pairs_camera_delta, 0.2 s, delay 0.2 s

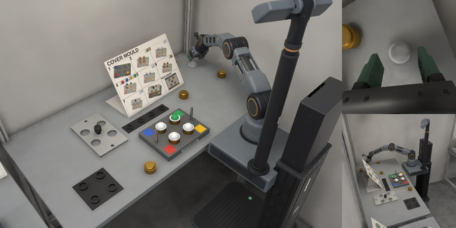R 146 -352 1979, -27 31 91, 88 -31 36, 61. Base. Camera 1967, 1 -76 -65

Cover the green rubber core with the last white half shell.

position x=-6 y=+13 z=+18 | base forward=+0 left=+0 turn_left=+0.0
